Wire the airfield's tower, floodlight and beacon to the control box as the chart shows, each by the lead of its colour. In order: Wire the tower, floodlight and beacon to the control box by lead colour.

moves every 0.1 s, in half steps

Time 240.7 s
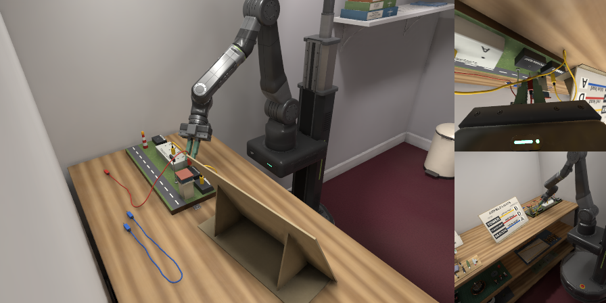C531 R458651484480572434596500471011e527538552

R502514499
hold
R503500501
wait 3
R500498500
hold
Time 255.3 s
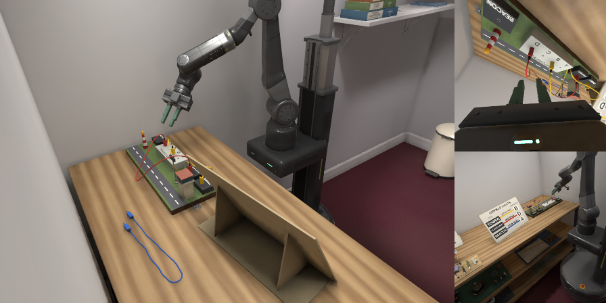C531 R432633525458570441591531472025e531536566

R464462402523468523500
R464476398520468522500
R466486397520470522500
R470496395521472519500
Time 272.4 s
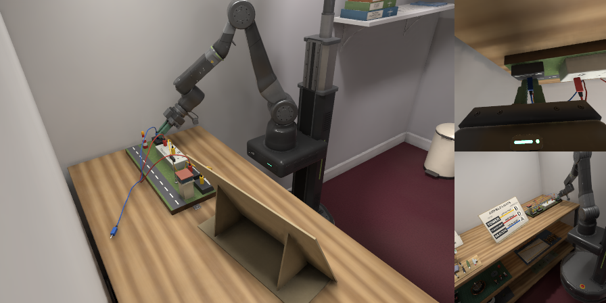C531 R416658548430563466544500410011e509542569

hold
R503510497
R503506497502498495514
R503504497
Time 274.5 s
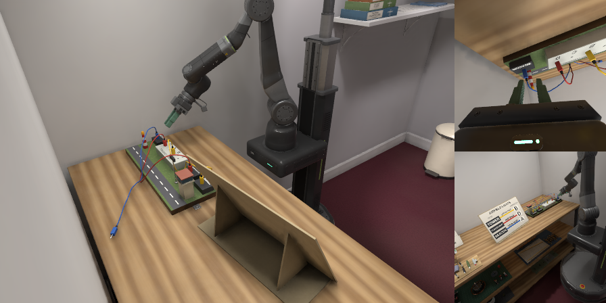C531 R427646550437567461534479408025e527536569

R510454458472518475500
R506452447471518473500
R498454435472520471500
R493454423471522469500
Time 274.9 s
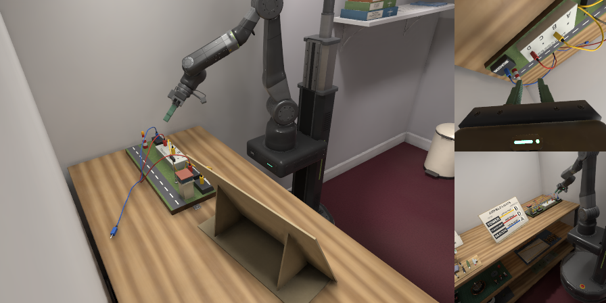C531 R428636539445570455515455412032e533535567

R489460409469524468500
R485466400468524466500
R480476393470524465500
R479484391472524466500
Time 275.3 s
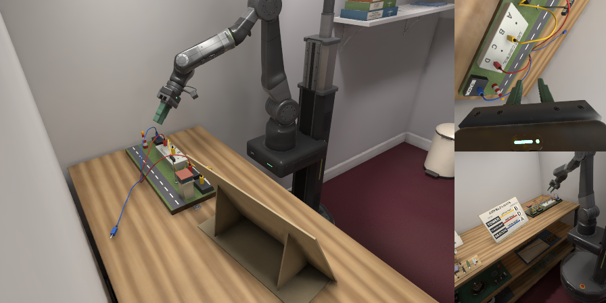C531 R425629518454572448486436424032e530536563

R478494390475524467500
R478500390475524467500
R479508391477524466500
R479512391477524466500
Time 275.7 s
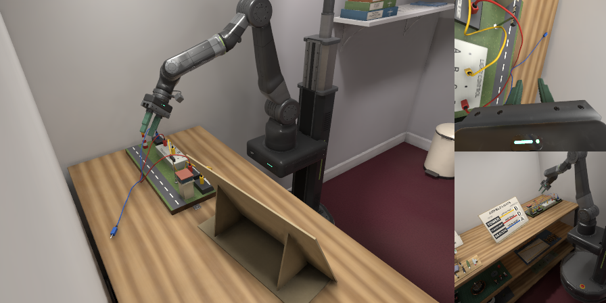C531 R420629494463573443457432441032e519540553

R479516391478522468500
R480520393478522468500
R481524395479524466500
R481526395479524466500
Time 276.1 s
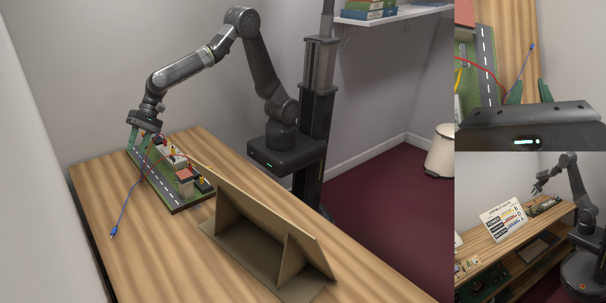C531 R415633470471572437431438461032e508547541

R481530397479524466500
R481532397479524466500
R482538399480526463500
R481542401479528461500
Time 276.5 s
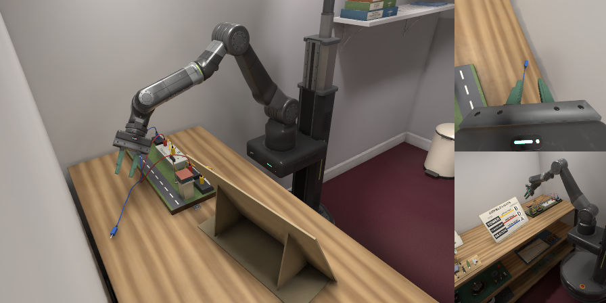C531 R411641447478569432412456484032e498559528

R483550405478528459500
R483554411477528458500
R488556427478528459500
R490554448480526465500
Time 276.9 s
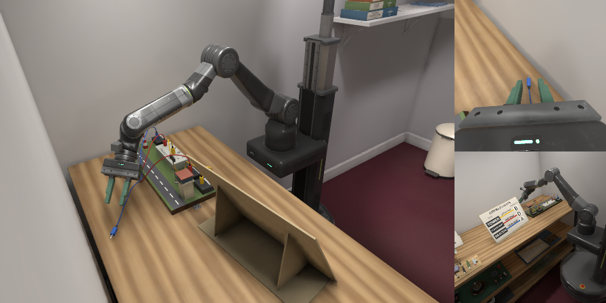C531 R407653428484565425402485508032e489573517

R494540470486518473500
R497526488491510484500
R499510498495506493500
hold
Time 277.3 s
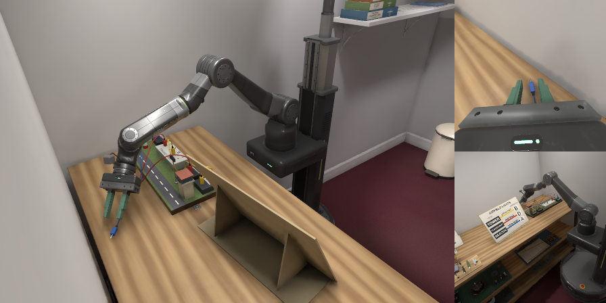C531 R406660423485561422402499518032e485579514

hold
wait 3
R499496503
hold
hold
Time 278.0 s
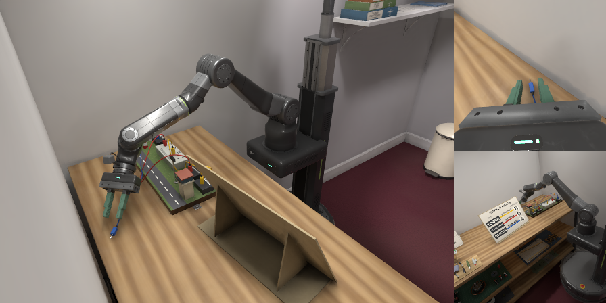C531 R406659424485561422402499519032e485579514

hold
R501510497502502499500
R499522492502504499500
R497538488502504499500
R498544490502504499500
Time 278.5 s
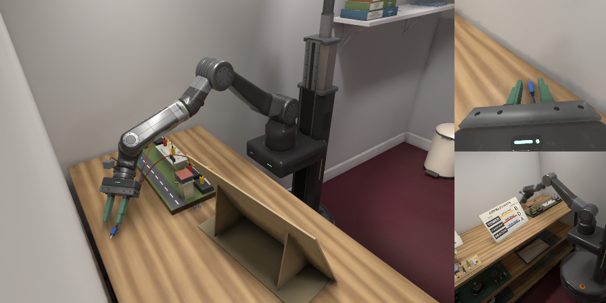C531 R405664422484562423402500521032e484582512

R500538496502502499500
R500524500
R499510503
hold
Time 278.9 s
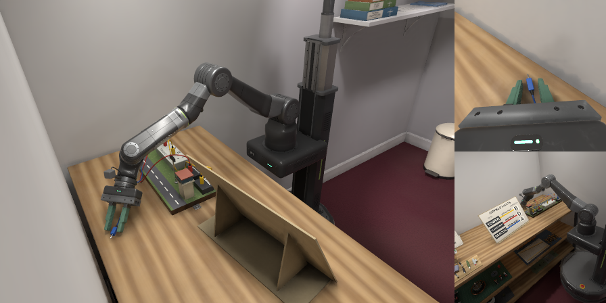C531 R405670421483563424402500522032e483585510

hold
R503498501500500500468
hold
hold
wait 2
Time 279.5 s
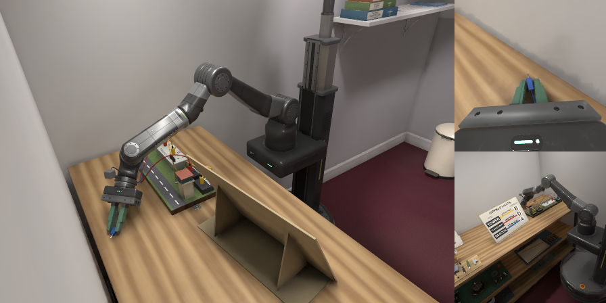C531 R405670421483563424402500522011e483585510

hold
hold
hold
R501486502
R502474504501500502500
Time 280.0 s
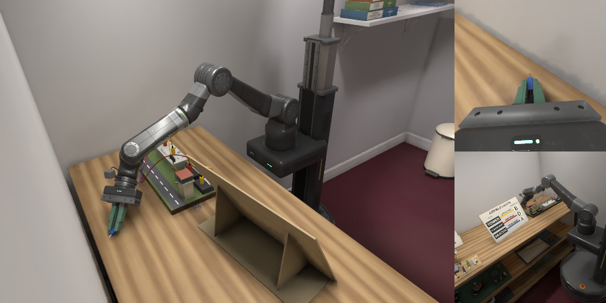C531 R405670421483563424402500522011e483585510

R504456509509494516500
R508440518519486529500
R519426533526480539500
R528420549531478546500
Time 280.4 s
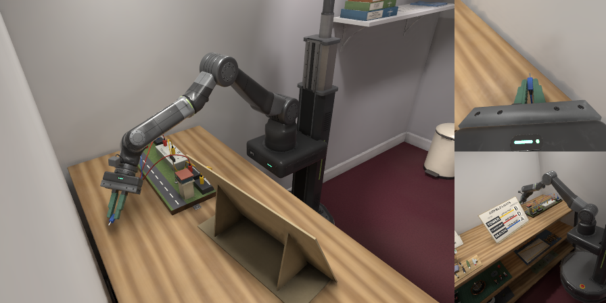C531 R407658425478568430403480511011e490575513

R535418561531478546500
R538420568532478543500
R542426571530478539500
R543432575531478537500
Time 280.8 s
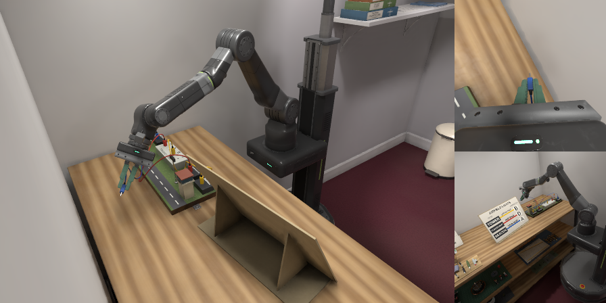C531 R415641439465573441415450488011e505558522

R546436580531478537500
R548440581533478536500
R550444585534478533500
R552452589535478531500
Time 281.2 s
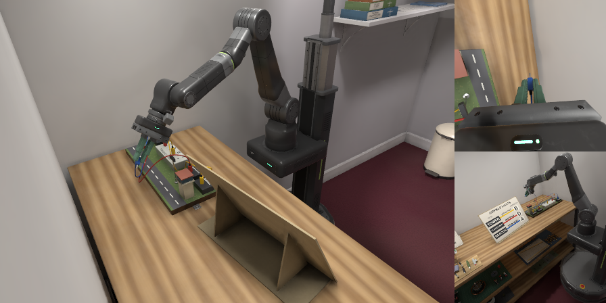C531 R425628456454575453434436461011e519545534

R555462592539476529500
R556472594542476527500
R557492595548476525500
R556512598551476522500
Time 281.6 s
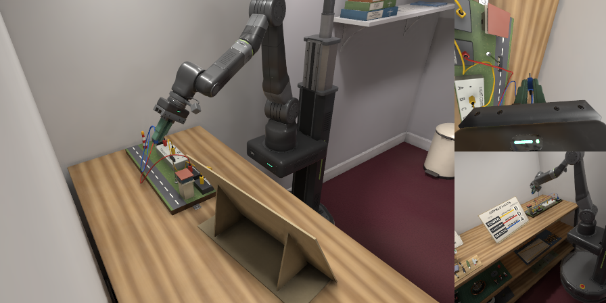C531 R437622476446578467457441431011e533538548

R550538594551476517500
R541558589553476512500
R526576580556478508500
R511584571555480507500
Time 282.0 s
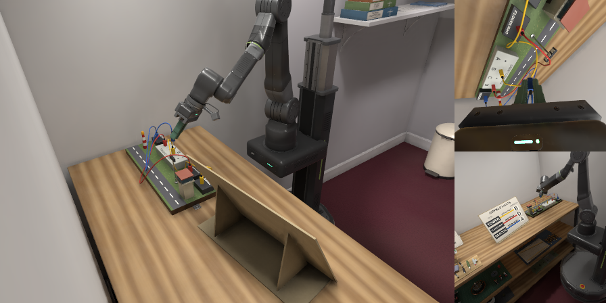C531 R446634495442580489477471407011e537536552

R499580553551482506500
R495566533542486506500
R496548517525492502500
R500532504
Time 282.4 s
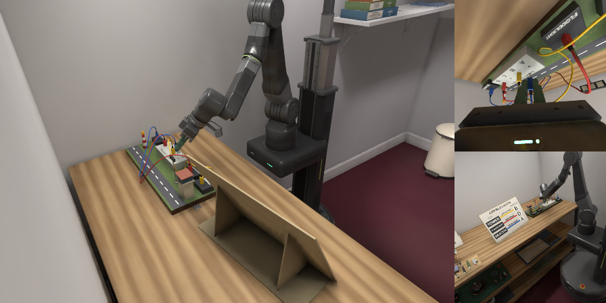C531 R445648503439579507488499401011e529539543

hold
R503504501
hold
hold
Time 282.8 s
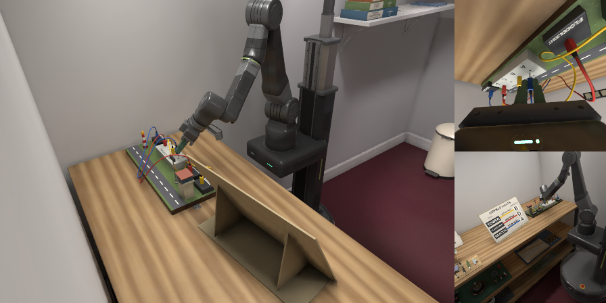C531 R445650503439579507488500401011e528540542

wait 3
R500500500
R497502499
R497504499
R500508500
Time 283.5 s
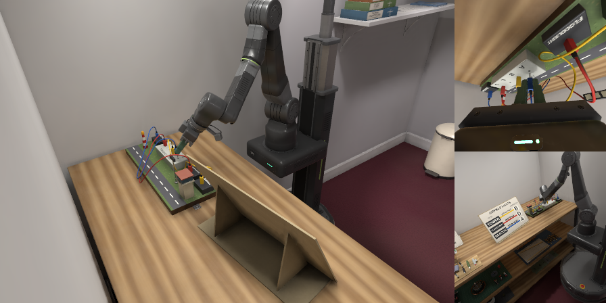C531 R444651502439579507488500401011e528540541

R501510502
R501510502
R501508502
R501510502
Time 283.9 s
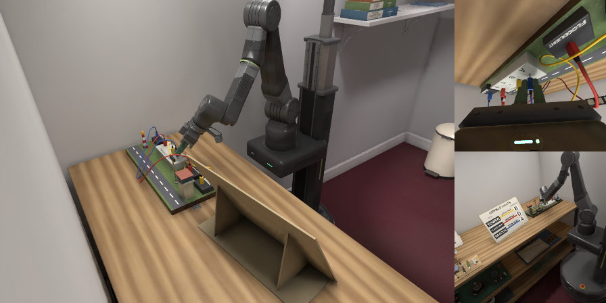C531 R445653503439579507488500401011e527541540

R501512502
R501512502500500500500
R500512500
R500516500
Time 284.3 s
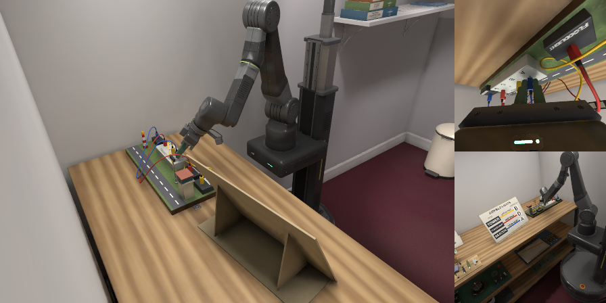C531 R445655503438578507488500401011e526541539

R500518500
R501520502
R501520502
hold
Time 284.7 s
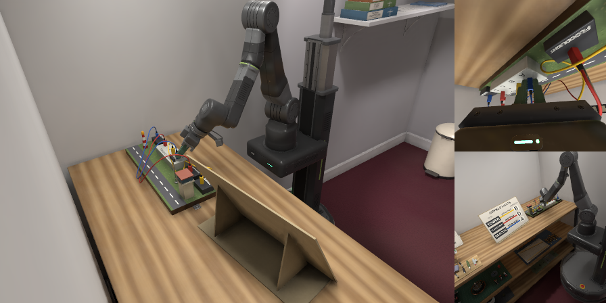C531 R445656503438578507488500401011e525542539

hold
R501508502
R501504502500500496514
hold
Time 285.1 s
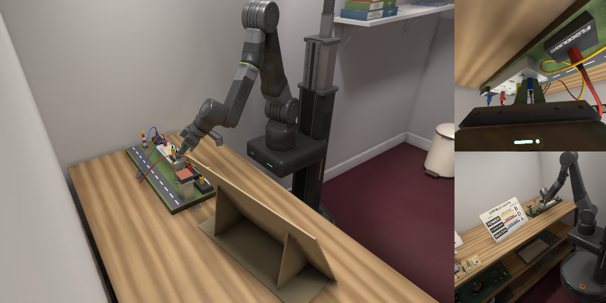C531 R445656502438578507488500401011e525542539

hold
hold
R500498500
R506490499
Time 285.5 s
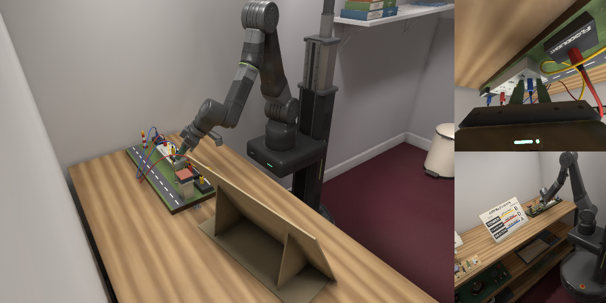C531 R445656502439579507488500401025e525542539

R515482500
R528466499
R538448497501496502500
R548430495502488510500
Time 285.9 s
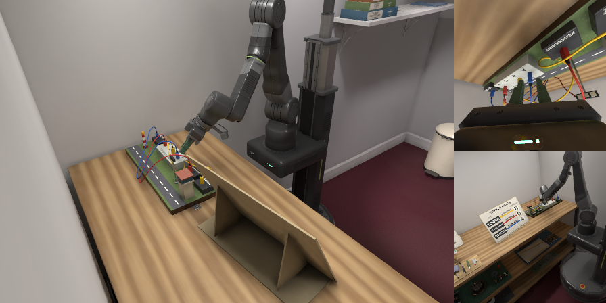C531 R451647502438578506490500400025e531539543

R551416493504482514525
R551410491504476509500
R551412491503474501500
R549422492502476490500
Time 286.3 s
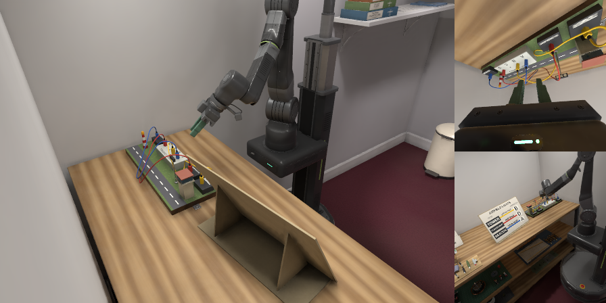C531 R462628500434575496508502400033e546534559

R549432492502478480500
R543450494501482473500
R535466496501486471500
R523480497501490478500
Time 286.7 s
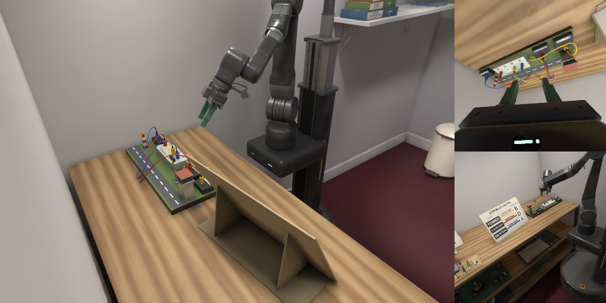C531 R471619498450586489521500402050e552533570

R514488498502494484500
hold
hold
hold
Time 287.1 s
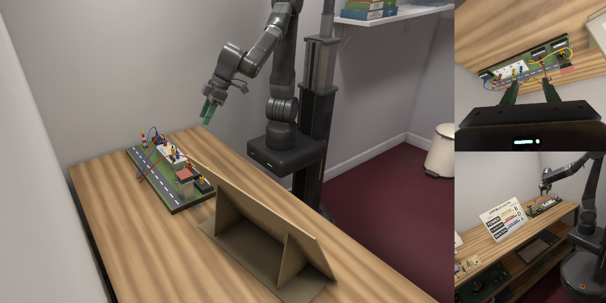C531 R472618498454588489523500403050e553533571

hold
hold
hold
hold
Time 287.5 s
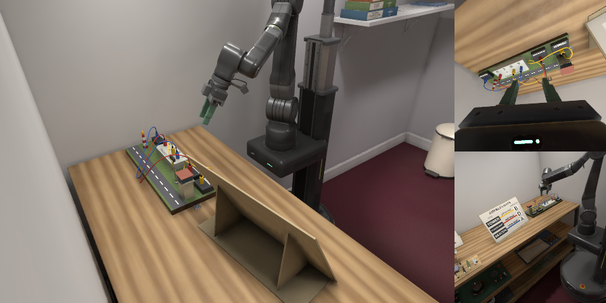C531 R472618498454588489523500403050e553533571

R500500500
hold
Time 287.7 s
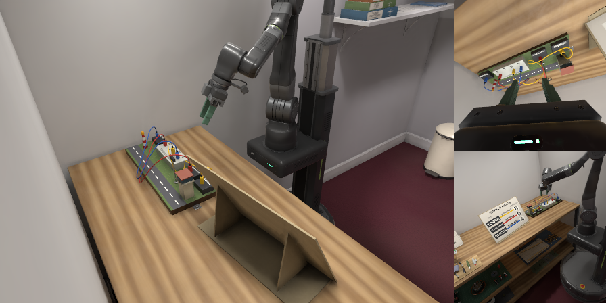C531 R472618498454588489523500403050e553533571

hold
hold
hold
hold
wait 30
done
